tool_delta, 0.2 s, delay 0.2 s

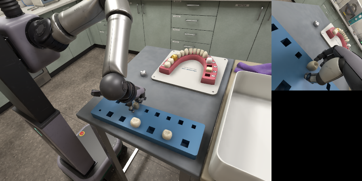R -55 432 395, 0 100 0, 48 0 87, 22, tips 13 15 104, 13 63 105, 5 37 62, -9 34 55. Base. Camera 477, -9 67 74, 99 13 0

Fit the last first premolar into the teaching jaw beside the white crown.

R500502502500500500493t500505500i500496500m500500500r500500500 B500500500
